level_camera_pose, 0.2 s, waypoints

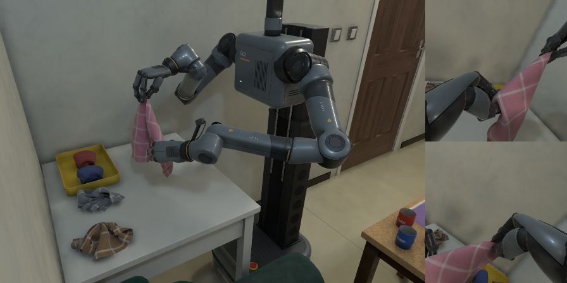R -237 347 998, -40 88 -26, -73 -48 -48, 0, tips 14 43 122, 24 49 124, 6 51 126, -13 48 121. L -180 495 919, -38 46 81, 92 11 37, 0, tips 15 -42 122, 24 -54 124, 6 -55 124, -13 -49 121. Base. Camera 1477, 0 46 89, 100 0 0
R441587500460588474427452452000t500500500i500500500m500500500r500500500 L455624480462546581592511537000t500500500i500500500m500500500r500500500 B500500500

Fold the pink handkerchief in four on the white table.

Rt508534480i498477488m500485492r500501500 Lt507469483i498520490m500511494
